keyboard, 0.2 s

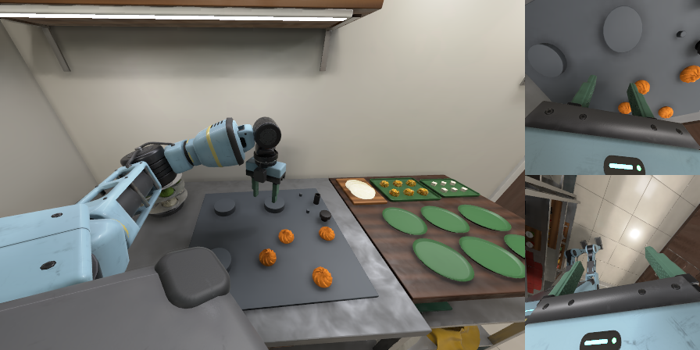R 399 158 -253, 0 100 0, 66 0 -75, 110. L 8 355 451, -1 100 -1, 89 0 -46, 56. Base. Head 49 32. Camera 1312, 0 52 85, 100 0 0

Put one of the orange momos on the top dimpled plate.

L> d42 f10 s15
